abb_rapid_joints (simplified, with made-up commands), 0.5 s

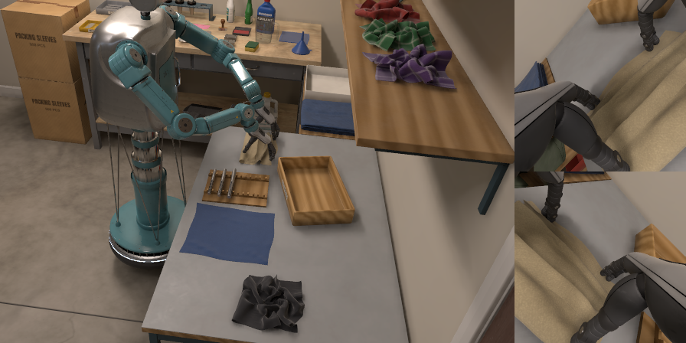R joints 44 10 -52 74 18 -73 42, 536 -71 825, -17 -1 -99, 98 7 -17, 96, tips 15 -12 123, 21 106 124, 4 106 125. L joints 62 22 -83 76 38 -62 61, 536 97 825, -17 1 -98, -98 7 17, 96, tips 15 12 123, 21 -106 124, 4 -106 125. Torso joints 364. Base. Camera 683 -1730 1960, -7 80 -59, 99 13 6
T_ROB_R: MoveAbsJ [44.2,10.3,-51.9,73.7,17.9,-72.6,41.9], v10, fine, tool0;
T_ROB_R: g_MoveTo 96.0;
T_ROB_R: Set_thumb [14.8,-12.4,122.9];
T_ROB_R: Set_index [21.3,105.9,124.1];
T_ROB_R: Set_middle [4.2,106.4,124.8];
T_ROB_L: MoveAbsJ [62.1,21.8,-83.2,76.4,37.7,-62.2,60.6], v10, fine, tool0;
T_ROB_L: g_MoveTo 96.0;
T_ROB_L: Set_thumb [14.9,12.5,122.9];
T_ROB_L: Set_index [21.2,-105.8,124.2];
T_ROB_L: Set_middle [4.2,-106.2,125.2];
Set_torso [364.0];
Set_base [0.0,0.0,0.0];

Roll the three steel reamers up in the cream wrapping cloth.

T_ROB_R: MoveAbsJ [46.1,8.9,-51.3,69.8,20.1,-72.8,39.9], v40, fine, tool0;
T_ROB_R: g_MoveTo 68.6;
T_ROB_R: Set_thumb [14.9,7.4,124.3];
T_ROB_R: Set_index [21.2,87.1,125.7];
T_ROB_R: Set_middle [4.2,89.7,125.7];
T_ROB_L: MoveAbsJ [63.0,20.3,-82.7,72.8,41.1,-62.4,57.4], v30, fine, tool0;
T_ROB_L: g_MoveTo 70.7;
T_ROB_L: Set_thumb [15.1,-7.4,124.3];
T_ROB_L: Set_index [21.1,-89.9,125.6];
T_ROB_L: Set_middle [4.2,-91.0,125.1];
Set_base [0.0,-0.2,0.0];
